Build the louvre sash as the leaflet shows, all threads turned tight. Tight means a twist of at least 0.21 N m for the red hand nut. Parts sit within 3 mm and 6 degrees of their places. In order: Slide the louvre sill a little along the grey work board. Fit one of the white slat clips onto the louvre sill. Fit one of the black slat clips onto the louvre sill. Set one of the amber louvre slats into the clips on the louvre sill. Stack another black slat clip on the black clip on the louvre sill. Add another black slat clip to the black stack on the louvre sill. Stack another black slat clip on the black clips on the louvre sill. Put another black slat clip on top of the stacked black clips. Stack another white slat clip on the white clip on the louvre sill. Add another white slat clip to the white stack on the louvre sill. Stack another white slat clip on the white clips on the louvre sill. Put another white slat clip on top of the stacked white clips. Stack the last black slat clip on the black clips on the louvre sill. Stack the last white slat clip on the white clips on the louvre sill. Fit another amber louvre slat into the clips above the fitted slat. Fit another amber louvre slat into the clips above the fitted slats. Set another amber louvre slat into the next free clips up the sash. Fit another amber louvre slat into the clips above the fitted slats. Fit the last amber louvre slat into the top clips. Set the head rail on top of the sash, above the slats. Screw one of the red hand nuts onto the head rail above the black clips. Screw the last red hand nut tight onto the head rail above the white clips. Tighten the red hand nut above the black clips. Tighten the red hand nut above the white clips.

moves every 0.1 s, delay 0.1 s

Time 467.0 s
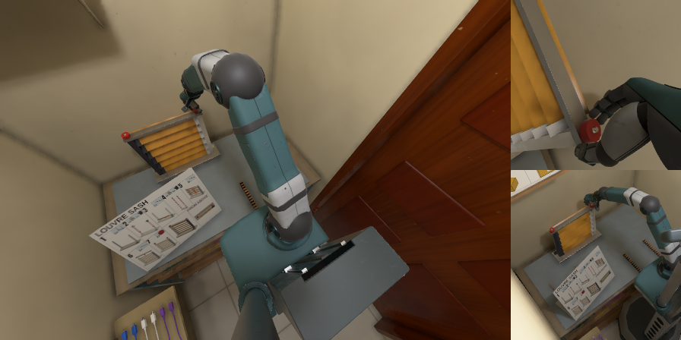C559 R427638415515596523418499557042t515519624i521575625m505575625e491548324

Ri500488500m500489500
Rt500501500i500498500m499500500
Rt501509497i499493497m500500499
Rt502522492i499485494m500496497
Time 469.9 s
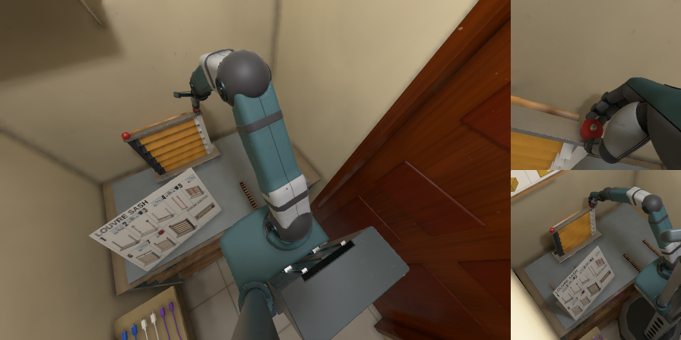C559 R428638415473596495478499598022t508531622i523566625m505570625e493547324

R500499501502489491500t500496500i500503500m500503500
R499499501502490492500t500495500i500504500m500506500
Rt504488501i499508500m500508500
R500500500501497498500t505490501i498507500m500503500
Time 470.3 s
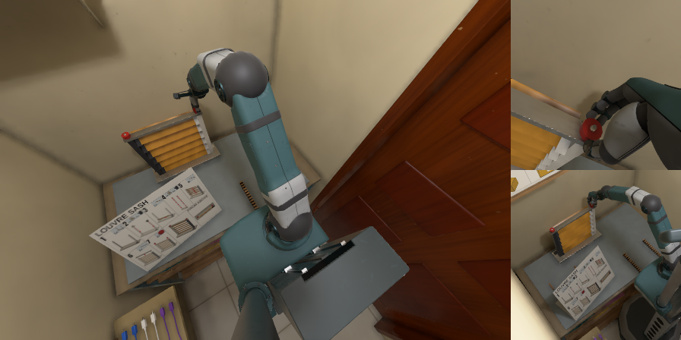C559 R428638415485599494464500593028t508527623i524569626m505572625e492548326

Rt506493501i498504500
R500500500500500500500t504498501
hold
R500500500
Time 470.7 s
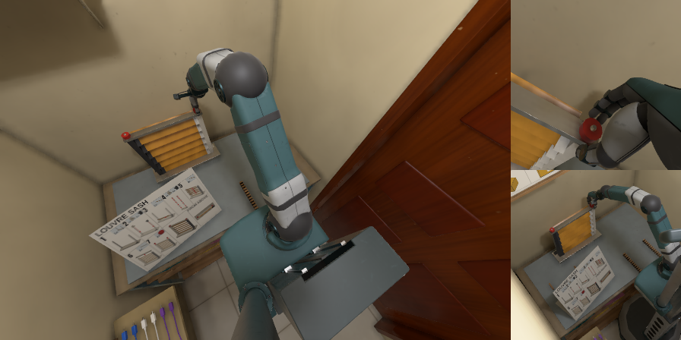C559 R428638415487599495462500592043t514518624i522575626m505575625e492548326

R500497500
R500486500m499500500
R499474499
R490474493500497499500
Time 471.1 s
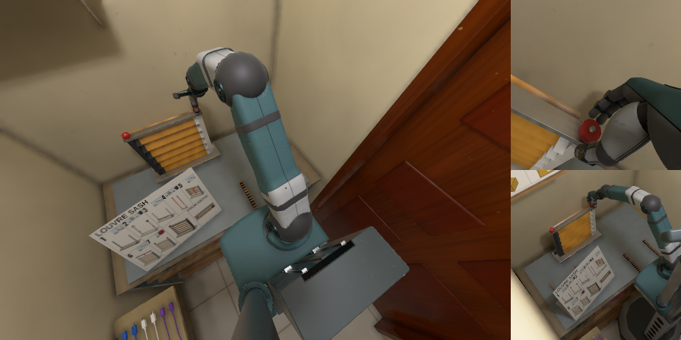C559 R428636415487599495462500592042t514518625i521575626m505575625e493548325

R477482486501493499500
R461493478501489498500
R449499471501486498500t501500500
R443503467502485497500
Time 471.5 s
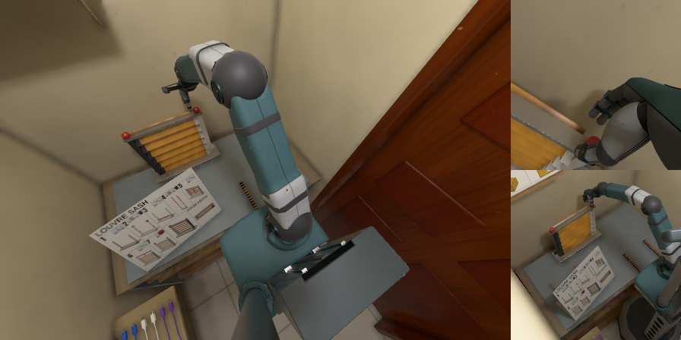C559 R419628410489599495454500589042t514518625i521575626m504575625e491547322

R441504465502484498500
R440504464502485498500
R440503464502485498500
R440503464502485498500
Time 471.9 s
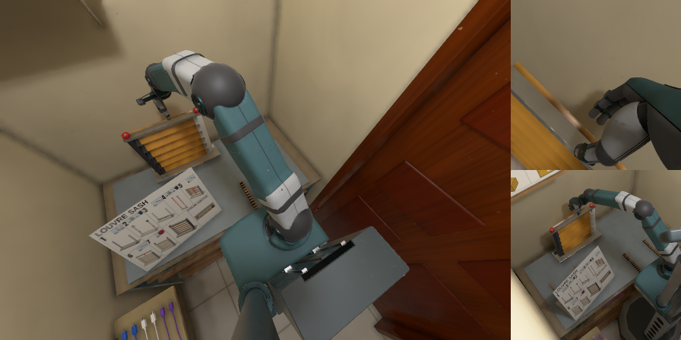C559 R396630396494600495436500577042t515518625i521575626m504575625e481551320

R441503465502485498500
R443503466502486498500
R446503467502487499500
R457503473502490500500
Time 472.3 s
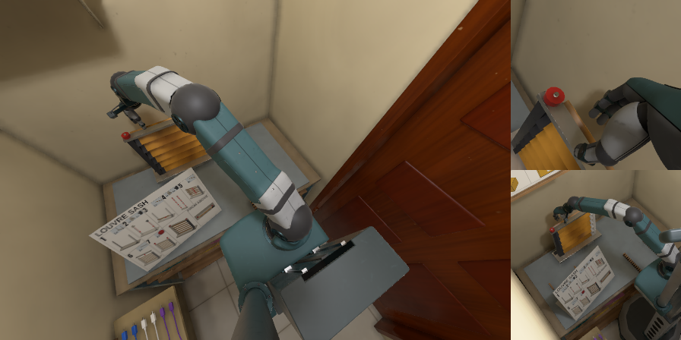C559 R372631382499600498421501561042t515518625i521575626m504575625e468560318

R469502480502493500500
R484500490501496500500
R494500496
hold
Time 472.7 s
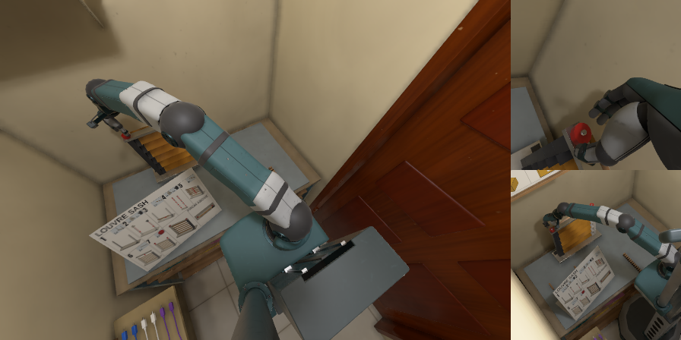C559 R359632374500600500415500552042t515518625i521575626m504575625e461568317

hold
R500506500
R500512500
R500515500
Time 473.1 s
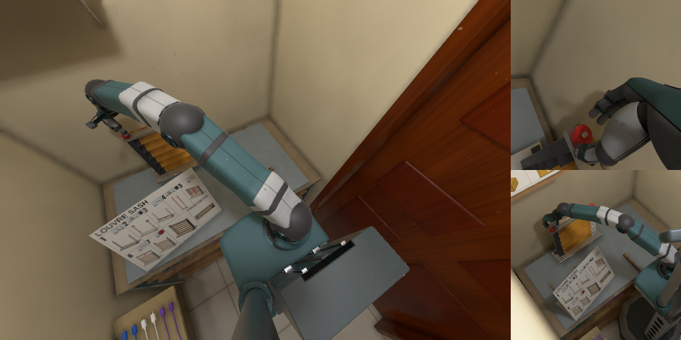C559 R359632374500600500414500552042t515518625i521575626m504575625e460568317

R500513500
R501508500
hold
hold
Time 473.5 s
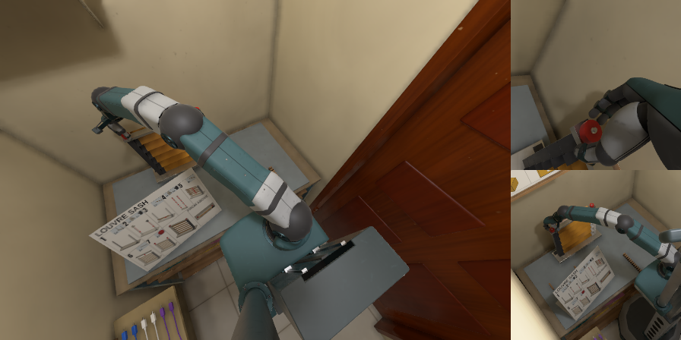C559 R359638374500600500415500552042t515518625i521575626m504575625e460569317

hold
R499501499509486496500t500501500
R499502497519472492500
R500502495525466492500
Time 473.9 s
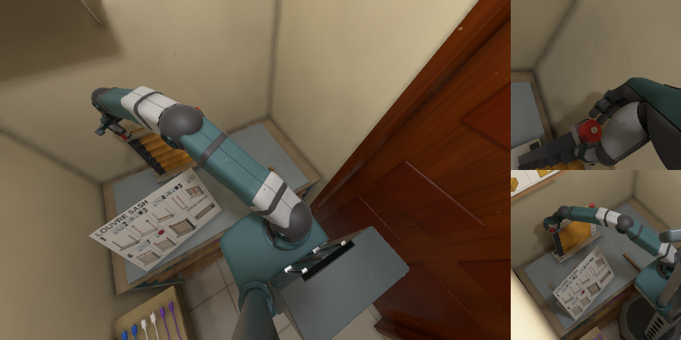C559 R359638374503600509409499541042t515518625i521575626m504575625e460569317

R501501495525469494500t500506500i500493500m500494500
R501501496516480496500t500512500i500487500m500488500
R500500499507492498500t500512500i500487500m500488500
Rt500504499i499497499m500498499
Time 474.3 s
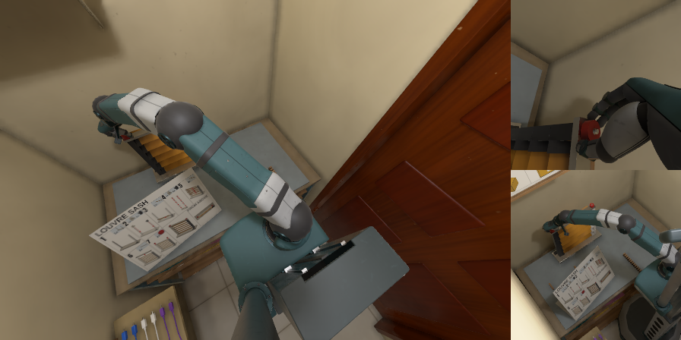C559 R359638374502593537400500506027t515526625i522567626m504568626e461565314

Rt500506498i499496498m501500499
R501501501499501500500t500512497i499493498m501497499
R501500501498502500500m500495499
R500500502493509501500t500510498
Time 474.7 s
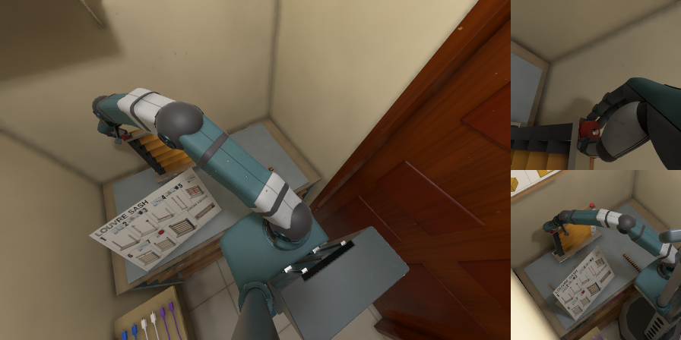C559 R359638374502593537400500506025t515527624i521567626m504567625e461565314

R500499504486516502500t500510498i500491498
R500499505483521503500t501512498
R501500506484522504500t502513497m500495499
R502500506485522506500
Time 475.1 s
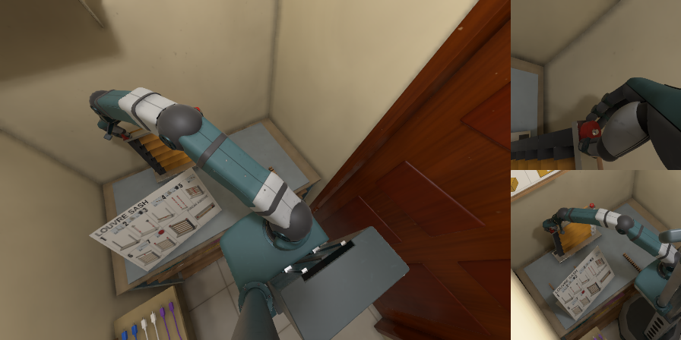C559 R359638374505598518404500528023t513527625i522564626m504566625e460568316

R503500505486521506500t505515496i499492498m500494498
R503500505491514504500t506516496m501493498
R503500504496506502500t507517495i499491497m501492497
R503500503499502501500
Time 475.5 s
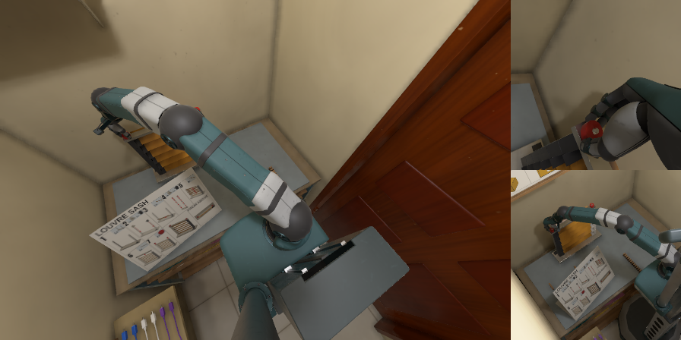C559 R359638374501600502413500549023t511528624i522563626m504568626e460570317

Rt508518495i498490497m500490497
R502500503t509519495
Rt509520494i498489496
R502500504499502500500t510521494i498488496m500489497
R503500505495509503500t510522493m500489496
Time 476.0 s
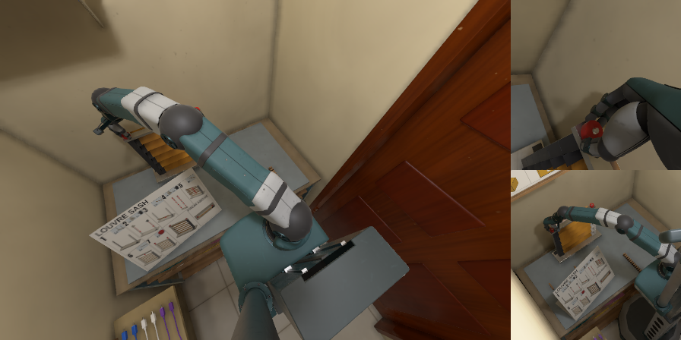C559 R358638374501600501413500550022t511528624i523563625m504568626e460569317

R504500505491517507500t511524492i498487495
R505500506488521509500
R506501506488521510500t511525491i498486495m501489496
R506501505489521512500t512526491i497484494
